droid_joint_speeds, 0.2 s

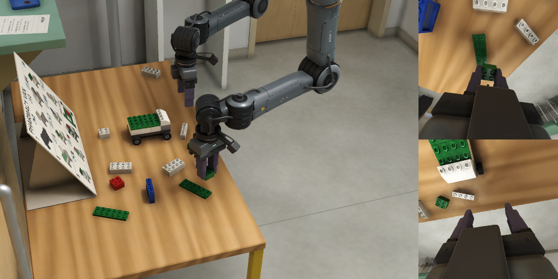R joints -11 4 -30 107 -20 -96 51, 298 -51 99, 0 0 -100, -1 -100 0, 73. L joints -14 -4 16 106 -32 -91 -52, 334 293 72, 0 1 -100, -92 -39 0, 30. Torso joints 517. Base. Camera 751 1492 1183, -26 -74 -62, -95 31 3

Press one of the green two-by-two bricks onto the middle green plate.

[-0.39, 0.34, -0.07, 0.35, 0.03, 0.17, 0.11, 0.22, 0.22, 0.13, -0.80, -0.13, 0.07, -0.14, 0.35, 0.81, 0.000, 0.000, 0.000, 0.00]
